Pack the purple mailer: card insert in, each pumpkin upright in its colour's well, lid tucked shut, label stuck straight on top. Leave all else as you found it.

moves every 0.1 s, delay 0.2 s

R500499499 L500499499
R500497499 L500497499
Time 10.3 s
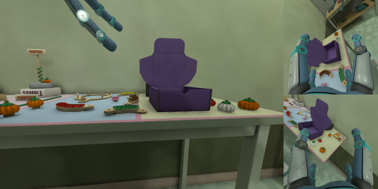C509 R599470295447532579583537541126t500427623i572500623m500572623r428500623e638515217 L492468294585539536540499408126t500573623i573500623m500427623r427500623e391493286 E493508

R500494499e500498504 L500494499e498494498
R500489499e499495506 L500489499e497488496
R500485499e499491505 L500485499e497483495
R500481499e499487504 L500481499e497480494
R500477499501500500500e500482505 L500477499501500500500e497477494
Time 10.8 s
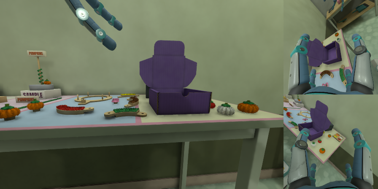C509 R599469295447531579583537541126t500427623i572500623m500572623r428500623e638516219 L492468294585539536540499408126t500573623i573500623m500427623r427500623e390491285 E493508

R500473499e502479506 L500473499e498473495
R500474499e503478506 L500474499e498474496
R500477500e502479504 L500476500e499477496
R500480499e500482502 L500480499e499480495
R500480499e499483502 L500480499e499481495
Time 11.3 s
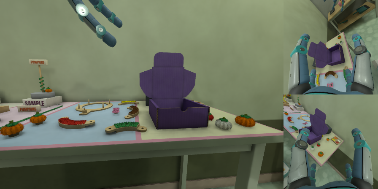C509 R599468295447531579583536542126t500427623i572500623m500572623r428500623e639517222 L492466294585538537540500408126t500573623i573500623m500427623r427500623e389490284 E493508

R500479499e500481502 L500479499e499479495
R500479500e500481502 L500480500e499480496
R500480500e500482502 L500481500e499481496
R500481500e499483502 L500480500e499481496
R500481499e499482501 L500480499e499480496
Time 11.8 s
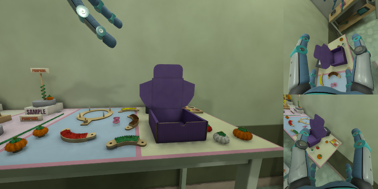C509 R599468295447531579583536542126t500427623i572500623m500572623r428500623e639517223 L492467294585538536540499408126t500573623i573500623m500427623r427500623e389489281 E493508

R500480499e499482501 L500481499e499480496
R500478499e500480502 L500479500e499479496
R500479500e500480502 L500478500e499479497
R501480500e500481501 L500479499e499480497
R501480499500500500500e500482501 L500481499e499481497
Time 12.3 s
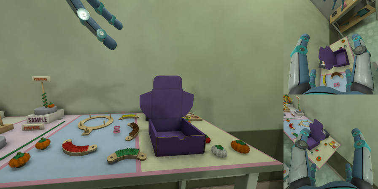C509 R599469296447531579583537542126t500427623i572500623m500572623r428500623e639518224 L492467294585538537540499408126t500573623i573500623m500427623r427500623e388489279 E493508

R500480499e499482502 L500481500e499481497
R499481500e499483501 L500481500e499481497
R499480500e499482501 L500480499e499480498
R500481499e499482501 L500481499e499481497
R501480499e499482501 L500480500e499481498
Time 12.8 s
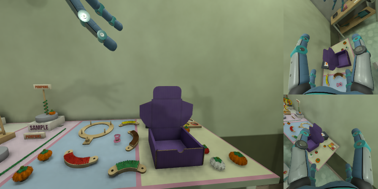C509 R599469296447531579583537542126t500427623i572500623m500572623r428500623e639518225 L492468295585538536540499408126t500573623i573500623m500427623r427500623e387489278 E493508

R500480500e499482501 L500480500499500500500e500481498
R500478500e500480502 L500478500e500479498
R500479499e499481502 L500479499e499479498
R500480499e499482502 L500480499e499480498
R500481500e499482502 L500480499e499481498
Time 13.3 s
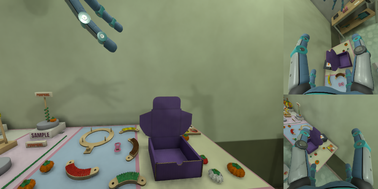C509 R599470296447531579583537541126t500427623i572500623m500572623r428500623e638520226 L492468295585539536540499408126t500573623i573500623m500427623r427500623e387490277 E493508

R500482500e499483502 L500481500e499482498
R500484499e498486501 L500484500e498484497
R500488499e496489500 L500488500e498487497
R500492500e497494501 L500493499e499492497
Re498498502
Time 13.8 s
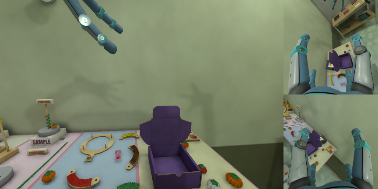C509 R599471296447531579583537541126t500427623i572500623m500572623r428500623e638521227 L492469295585539536540499408126t500573623i573500623m500427623r427500623e386490276 E493508

R500499500499500500500
R500499499
hold
hold
B500500498
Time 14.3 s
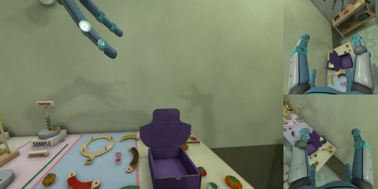C509 R599472296447532579583537541126t500427623i572500623m500572623r428500623e637521227 L492471295585539536540499408126t500573623i573500623m500427623r427500623e386490276 E493508

B500500492
B500500482
B500500470
R501498497 L501498498 B500499459
B500498451
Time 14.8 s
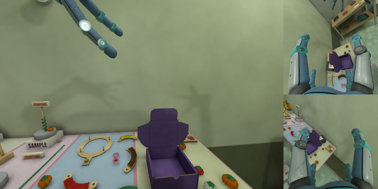C509 R599472296447532579583537541126t500427623i572500623m500572623r428500623e637521227 L492471295585539536540499408126t500573623i573500623m500427623r427500623e386490276 E493508

B500497441
R501499500 B500496434
B500495429
L501499500 B500493426
R500499500 B500492422
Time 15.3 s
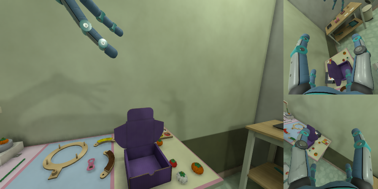C509 R599472296447532579583537541126t500427623i572500623m500572623r428500623e637522231 L492471295585539536540499408126t500573623i573500623m500427623r427500623e385490273 E493508

B501490419
B501488420
R501499500 B501486423
B502484426
B503482427
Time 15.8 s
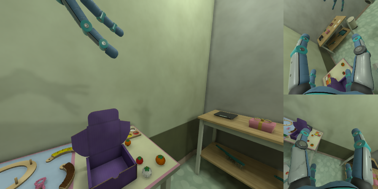C509 R599472296447532579583537541126t500427623i572500623m500572623r428500623e637522227 L492471295585539536540499408126t500573623i573500623m500427623r427500623e386490276 E493508

B503480435
B503479447
R499498500 B503478454
B503476465
R500499502 B502475475
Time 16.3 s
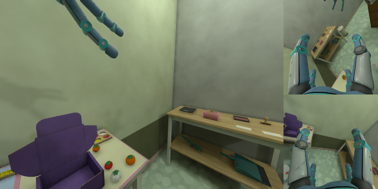C509 R599472296447532579583537541126t500427623i572500623m500572623r428500623e637522227 L492471295585539536540499408126t500573623i573500623m500427623r427500623e386490276 E493508

B502475482
B502474490
R500499499 B506473498
L500498498 B518473501
L500499501 B533473512
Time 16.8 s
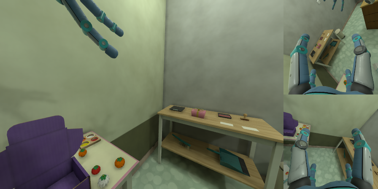C509 R599472296447532579583537541126t500427623i572500623m500572623r428500623e637521228 L492471295585539536540499408126t500573623i573500623m500427623r427500623e386490275 E493508

R498501508 B544475519
B552476521
B557477522
B558478522
B555479523
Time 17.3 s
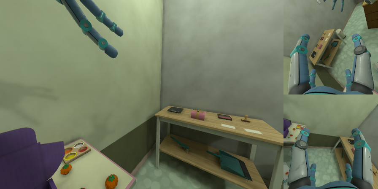C509 R599472296447532579583537541126t500427623i572500623m500572623r428500623e638521224 L492471295585539536540498408126t500573623i573500623m500427623r427500623e387490273 E493508

B546480523
B535480523
B521480523
B509480526
L499498496 B502480531
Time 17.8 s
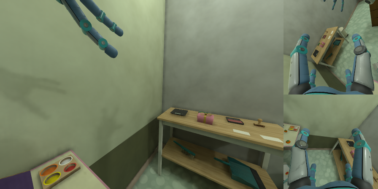C509 R599472296447532579583537541126t500427623i572500623m500572623r428500623e637521226 L492471295585539536540498408126t500573623i573500623m500427623r427500623e386490274 E493508

B500482528
B500483529
R500499501 B500483539
B499484550
B499485556
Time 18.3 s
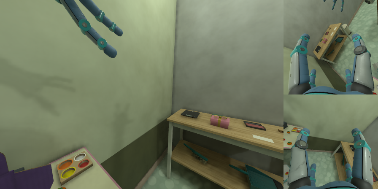C509 R599472296447532579583537541126t500427623i572500623m500572623r428500623e637521225 L492471295585539536540499408126t500573623i573500623m500427623r427500623e387490278 E493508

B500487559
R500499501 B501488567
B500489575
R499499500 L499499500 B500491580
B501493577
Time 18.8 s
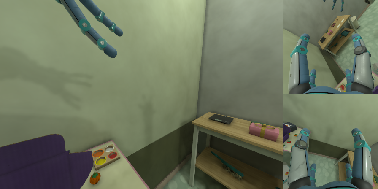C509 R599472297447532579583537541126t500427623i572500623m500572623r428500623e637521227 L492471295585539536540499408126t500573623i573500623m500427623r427500623e386490276 E493508

B502495577
B503496579
B503498578
B503499573
B503501566
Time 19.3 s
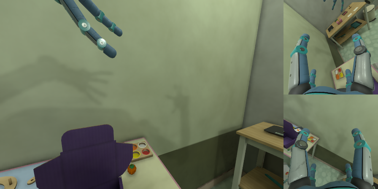C509 R599472297447532579583537541126t500427623i572500623m500572623r428500623e637521224 L491471295585539536540499408126t500573623i573500623m500427623r427500623e387490279 E493508

B503502559
B502504551
B501505541
B501506531
R500499499 B501507519
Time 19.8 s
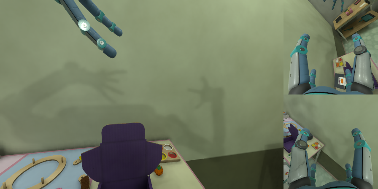C509 R599472297447532579583537541126t500427623i572500623m500572623r428500623e637521225 L491471295585539536540499408126t500573623i573500623m500427623r427500623e387490277 E493508

R501499499 B500508509
L502499499
hold
hold
hold
